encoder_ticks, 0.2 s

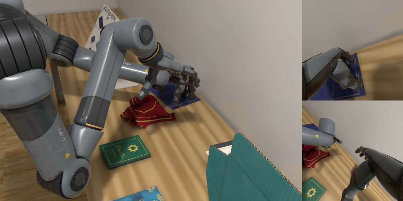R joints 3 6 -25 138 -10 -105 23, 450 -144 1014, 0 0 -100, 100 0 0, 96, tips 17 -36 107, 32 130 106, 6 131 108, -20 130 104. L joints 40 9 -46 56 1 -60 66, 689 56 799, 1 0 -100, -98 -21 -1, 67, tips 19 -5 124, 27 -88 125, 6 -89 125, -16 -89 121. Torso joints 706. Base. Camera 18 -730 1448, 46 70 -54, 84 -54 1
2088,2119,1758,3614,1936,858,2310,96,17,-36,107,32,130,106,6,131,108,-20,130,104,2508,2146,1527,2683,2060,1368,2796,67,19,-5,124,27,-88,125,6,-89,125,-16,-89,121,706,0,0,2048

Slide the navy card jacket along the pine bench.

2088,2119,1757,3615,1935,857,2311,96,17,-37,106,32,130,107,6,131,107,-21,130,104,2491,2159,1544,2713,2029,1324,2839,67,19,-4,124,28,-88,125,6,-89,125,-17,-89,121,706,0,0,2048
